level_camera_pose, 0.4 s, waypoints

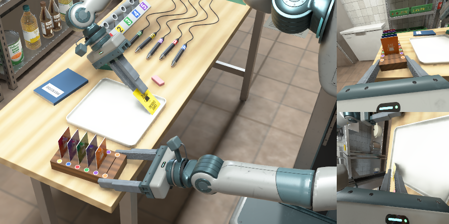R -50 869 991, 63 71 -31, -63 71 31, 13. L -107 908 733, -88 34 32, 34 0 94, 88. Camera 1789, 2 69 72, 100 -4 0
R488717498563571469437571531013 L473727433412534532534500594088

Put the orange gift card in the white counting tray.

R479725502 L473727433412535532534500594077
